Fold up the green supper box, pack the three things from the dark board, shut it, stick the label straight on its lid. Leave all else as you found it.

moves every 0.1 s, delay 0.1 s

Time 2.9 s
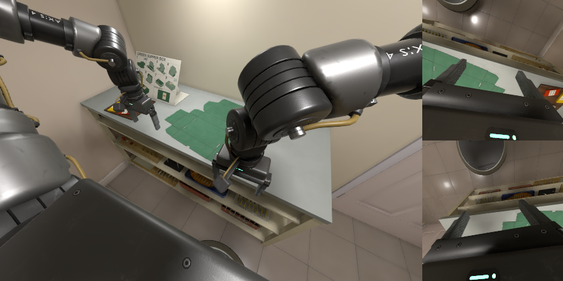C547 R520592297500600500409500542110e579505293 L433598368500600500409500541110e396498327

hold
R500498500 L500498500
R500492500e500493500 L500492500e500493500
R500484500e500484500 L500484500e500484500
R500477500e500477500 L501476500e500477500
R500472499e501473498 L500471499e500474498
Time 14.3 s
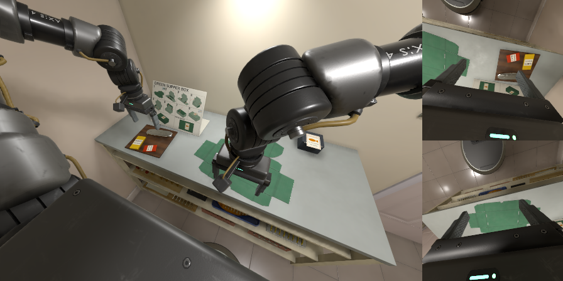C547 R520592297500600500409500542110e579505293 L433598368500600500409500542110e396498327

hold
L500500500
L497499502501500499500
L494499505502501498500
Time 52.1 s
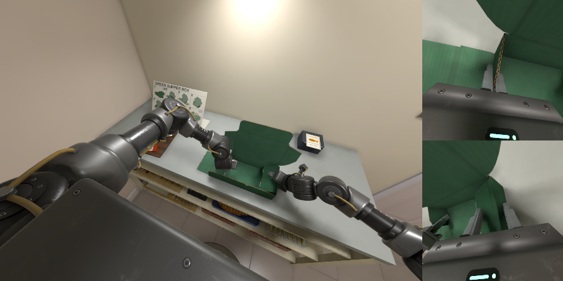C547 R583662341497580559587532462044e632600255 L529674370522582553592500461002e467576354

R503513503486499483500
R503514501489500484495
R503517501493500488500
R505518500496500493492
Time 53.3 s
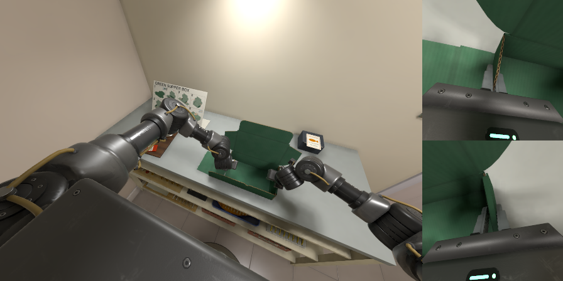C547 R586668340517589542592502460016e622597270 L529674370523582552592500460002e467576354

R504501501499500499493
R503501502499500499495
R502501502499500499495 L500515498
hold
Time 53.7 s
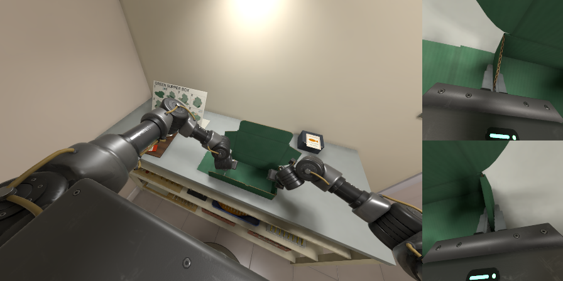C547 R587668340518589542592500460009e621597270 L529674370523582552592500460002e467576354

hold
hold
R502508503 L500506498498502501538
R502514503500500500500 L500496498e500492502
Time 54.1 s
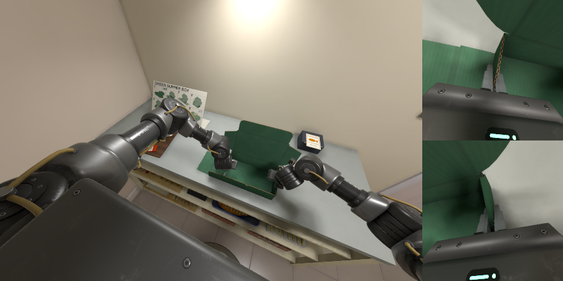C547 R586667340519589542592500460009e621597271 L529674370523582552592500460002e467576354

R502513502 L501481497500501500500e500485504
L507468498502499498500e504480504
L517472493
L528482489501499499500
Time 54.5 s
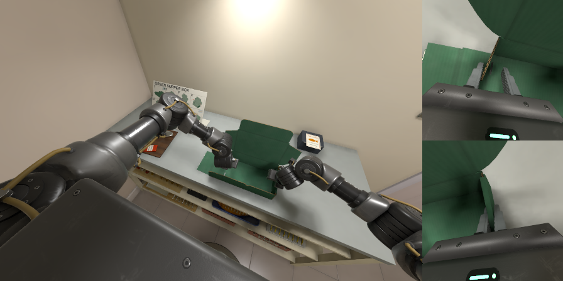C547 R587668340519589542592500460009e621597270 L530666368524581553592499460040e467571355

L536493489
L539497495
L538501505
L535503513
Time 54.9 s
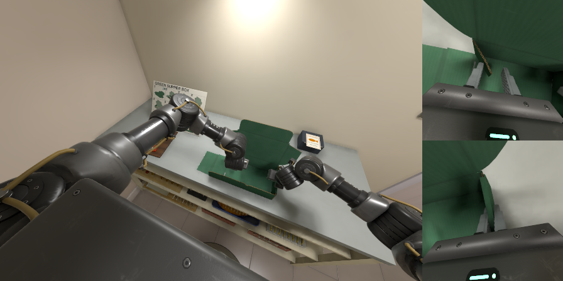C547 R587668340519589542592500460009e621597271 L542662365524581554592499461041e477571352

L524503514
L508503506
L483503491
L461504480499500501500e476500510
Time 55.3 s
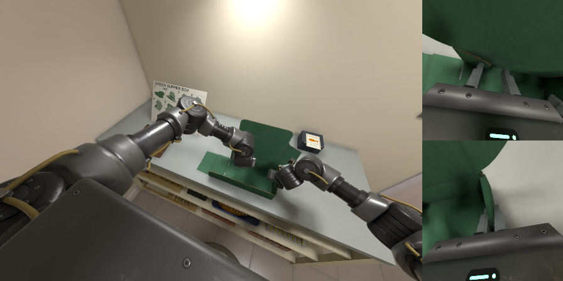C547 R587668340519589542592500460009e621597271 L548662367524581554592499461040e483571350

L447504474495500503500e468497513
L443504476490500504460e462492515
L440504484485500505500e450492515
L437505493483501505500e437489516
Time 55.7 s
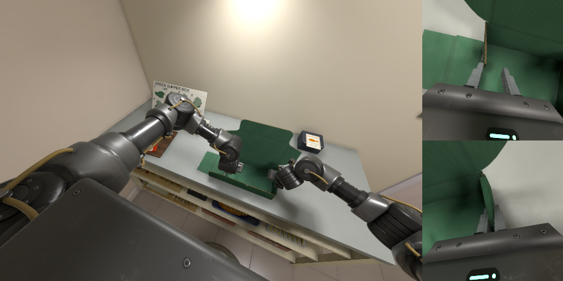C547 R587668340519589542592500460009e621597271 L530663357521585548592499460038e473570354

L437504501483501504500
L437504505484502504500
L441504501485502503500
L447505493486501503500
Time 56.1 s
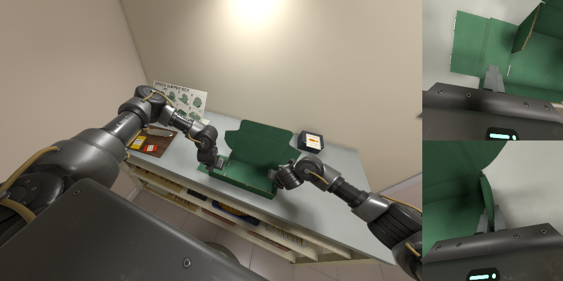C547 R587668340519589542592500460009e621597270 L506664357517594529591496459000e449567358

L462506476488500503500
L479507464491500504500
L505507463495500506500e531504502
L527505476499499507500
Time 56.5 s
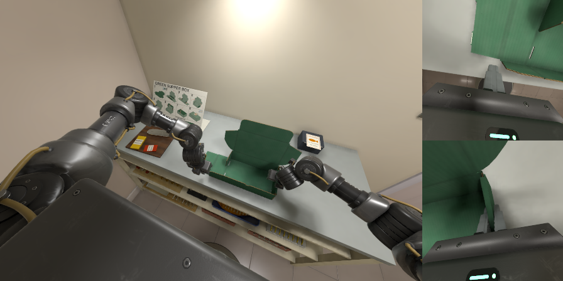C547 R587668340519589542592500460009e622597270 L493666346514598516591493460000e434566358

L538501498500499506500
L535498518500499504500
L531496530
R501513502 L531496531
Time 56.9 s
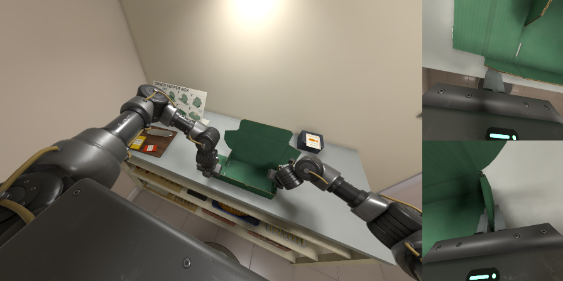C547 R587668340519589542592500460009e621597271 L505665347507599516592500461000e453565359

L537497524
L543497514
L543499499
L540501488
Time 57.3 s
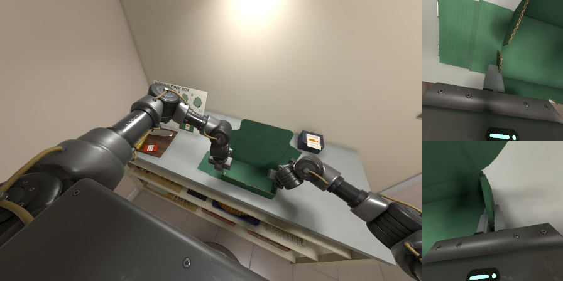C547 R587668340519589542591500459009e621597271 L518664353507599515592499461000e461565358

L533503476e536504490
L526504470e532504490
L515504477
L505503493500500499500
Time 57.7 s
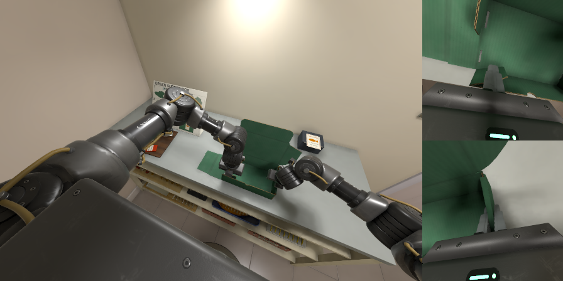C547 R587668340519589542591500459009e621598271 L529664343507598516592500461000e474566354

L492500517502501495500
L482498533504501490500
L472499534506500486500
L468501524506498483500
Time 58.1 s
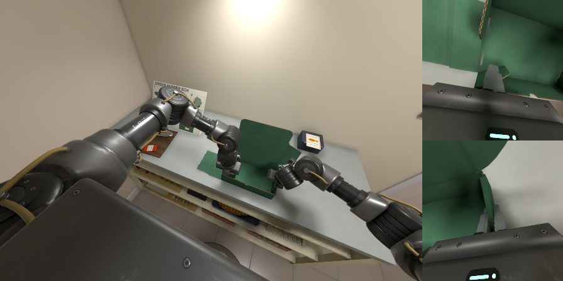C547 R586668340519589542591500460009e620598271 L525664349515597519591494460000e469566356

L466503513506497482500
L466503508506497482500
L469504504506496482500e418521488
L472506500506496481500e422524480
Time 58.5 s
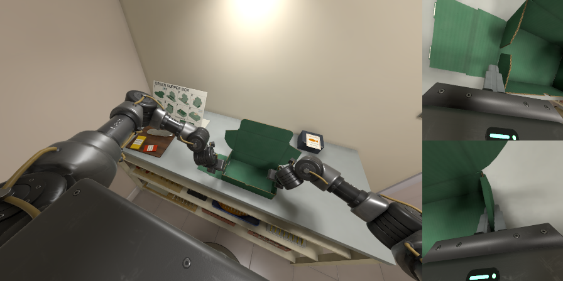C547 R587668340519589542591500460009e621598271 L512664353536589528589476462000e440570358

L476507496506495481500
L480507492506494481500
L482508490506494482500
L483508490506494482500
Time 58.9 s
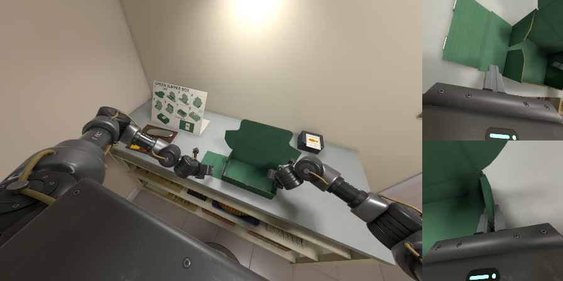C547 R587668340519589542591500460009e621598270 L503666350553576538584458465000e414581349

L483508490506494481500
L483507491506494482500
L489506495504496488500
L497503499502498494500
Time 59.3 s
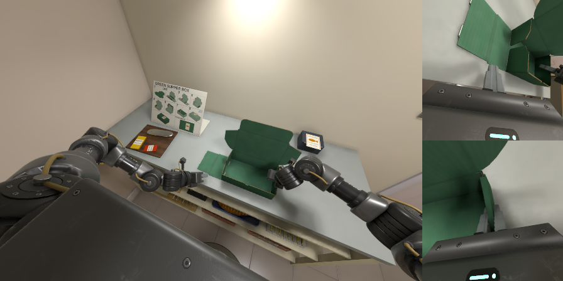C547 R587668340519589542591500460009e621598271 L496668346565560547576443468000e400594336

hold
L503502502
hold
hold
hold
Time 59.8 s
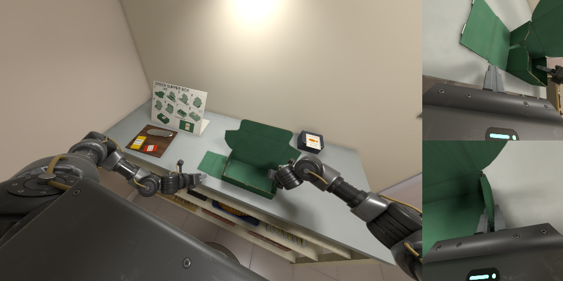C547 R587668340519589542591500460009e621598271 L495669346566557549574441468000e399596333

L502503503
L503503504
hold
hold
hold
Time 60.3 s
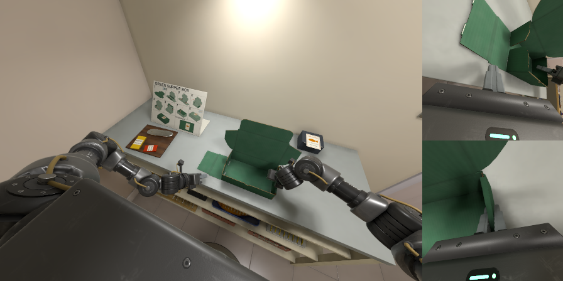C547 R587668340519589542591500460009e621598271 L496669346566557549574441468000e399596333

R503510501502500505500 L503503504
R504507501504500509500 L505505507500501500500
R505504501505500513500 L506505508
R505501501505500512500 L508504510
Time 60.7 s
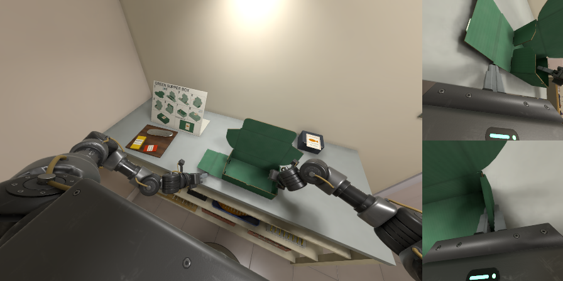C547 R587668340513588545591507460009e624598267 L496670347567557548574441468000e400596333

R504500501503500508500 L512503520
L516501530e516492515
R498500501498500497500 L515499525
R497501501496500492500 L511497511499500499500
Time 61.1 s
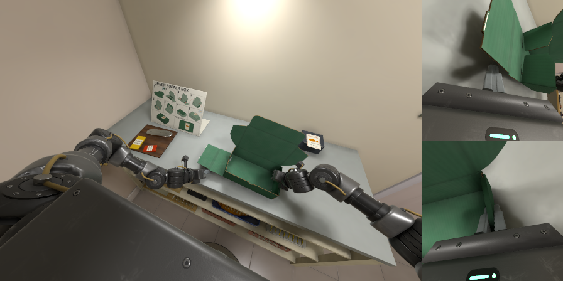C547 R588668339506588548590515460009e628598261 L501670355567557548574441467000e404594337

R496502501495500488500 L509496499498500497500
R496504500495500487500 L510494496498500496510
R497507500496499491500 L510491495498501496507
R499510500 L510487496497502497513
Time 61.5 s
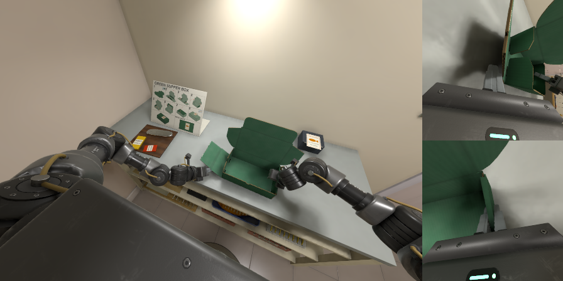C547 R587668340517589543591502459009e623597268 L505669355569555547572438469000e405595338

L512482498495503497500
L518479501493504498522
L523479506492505499500
L528480512492506499512
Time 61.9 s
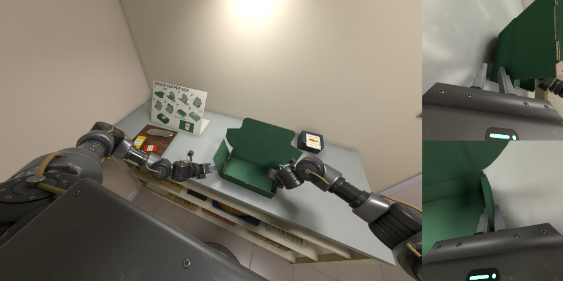C547 R587668341518588543591502459009e621597270 L509662354572556540568433470025e406591340

L535485518491508500500e526475523
L542491524490509502508e539475526
L546497529491509504500
L547503529492508505522
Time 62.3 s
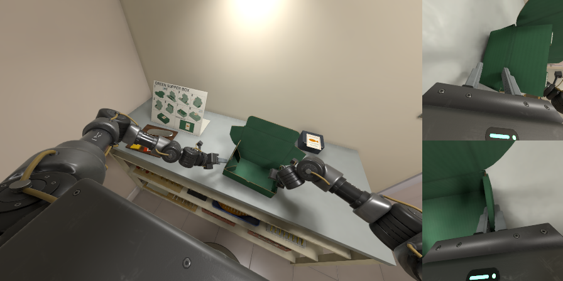C547 R589668341519589543591501458009e622597269 L522657364575561526567431471042e418580350

L538506517496507509500
R493510501 L527506509501504514503
L511505505506501518500
L505506503508500520494
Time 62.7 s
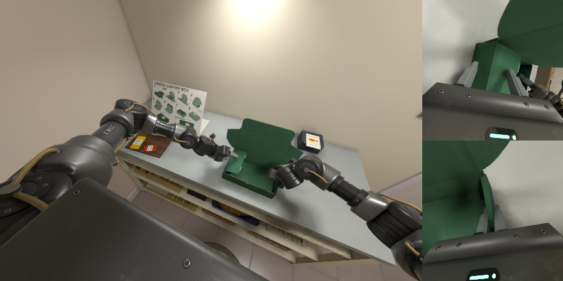C547 R588668341521588542591499458009e620597271 L532658368568570520572439468061e429577354

L502507502509500520500
R495510500 L501508502509500521496
L500509501508500521500e547484504
L500509502508500521496e551486501
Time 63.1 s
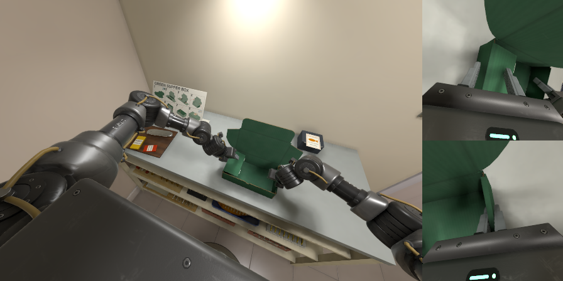C547 R588668341521588542591499458009e620597271 L533660368546584530586466462053e447569358

L499510502508500521500e552489498
L499511503509500520495e552494494
L498516503508500518500
L496521503506500514493
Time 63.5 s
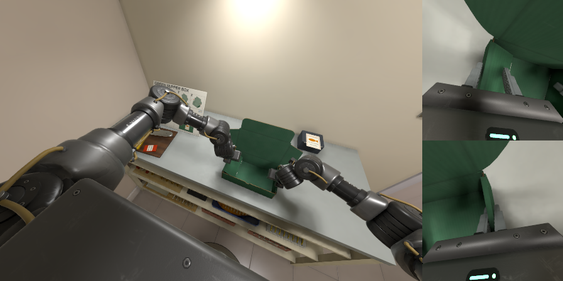C547 R588668341520588542591499458009e620597271 L533662368528588538591489460044e460566357

L495524503503500509500
L496523503501500504492
L494515504
L493507504500500500487
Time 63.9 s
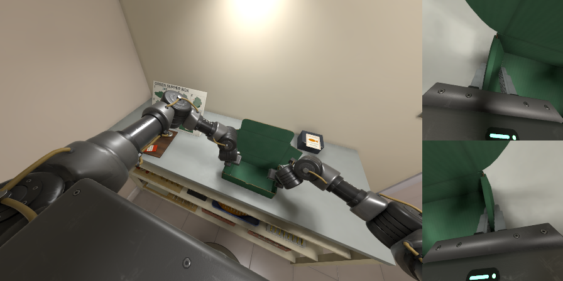C547 R588668341520588542591499458009e620597271 L531669369519589542592500460030e470569355

L492501505
L493499505500500501490
L495499505500499502490
L498499504500499502492
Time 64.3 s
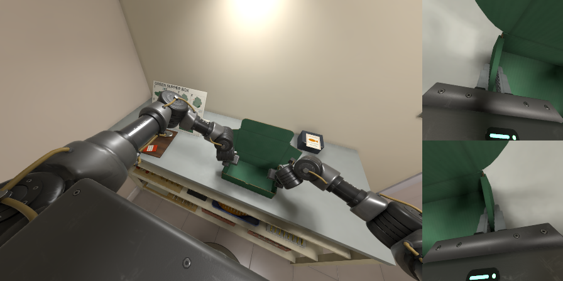C547 R587668341520588542591499459009e620597271 L529669369520589541591498459013e467570355

L500499503500499501494
L500499503500499501495
hold
hold
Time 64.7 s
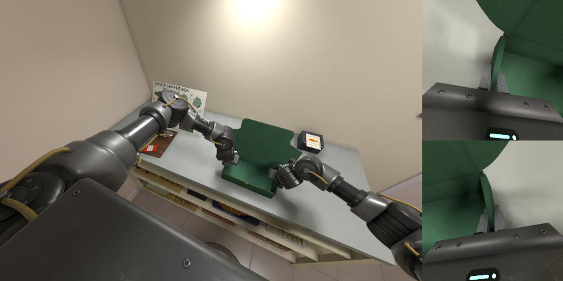C547 R587668341520588543591500459009e620597271 L529668369519589542591500459009e467569355

hold
R499514500499499500507 L501507503500500500507
R500518501499500500500 L501512503
R501522501 L502517503500500500500
R501526502499500501500 L502521503500501500500
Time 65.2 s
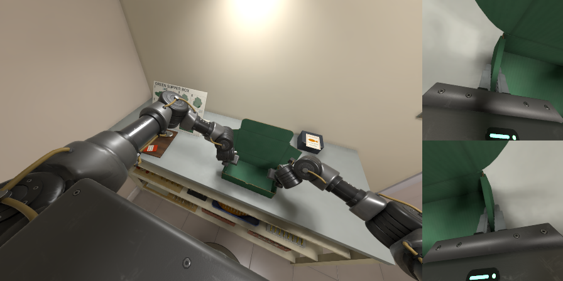C547 R588669342520588542591499458010e621598272 L529669371519589542591500459009e468570356

R502524504499500501507 L502526503499501500507
R503523505499500501500 L502527502
R503520505 L502523502
R503519505501501500516 L503521503501501499516
